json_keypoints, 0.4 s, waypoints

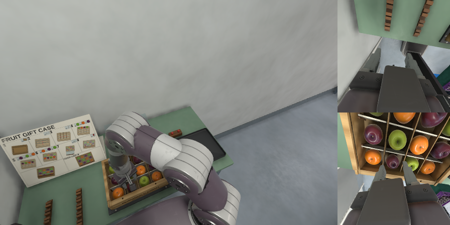R 349 39 100, 0 1 -100, 39 -92 0, 49. L 243 408 169, -1 0 -100, 0 -100 0, 70. Base. Camera 15 -29 884, 63 -28 -72, -40 -92 0
{"right": {"points": [348.4, 38.6, 219.9, 335.2, 71.3, 100.1, 362.0, 7.3, 99.8]}, "left": {"points": [243.9, 407.9, 288.8, 243.2, 362.9, 168.8, 243.3, 452.6, 168.7]}, "base": [0.0, 0.0, 0.000]}

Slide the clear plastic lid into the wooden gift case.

{"right": {"points": [434.1, 7.3, 247.7, 408.2, 29.0, 127.8, 459.4, -14.1, 127.6]}, "left": {"points": [244.4, 407.5, 288.8, 243.7, 362.8, 168.7, 243.8, 452.5, 168.9]}}
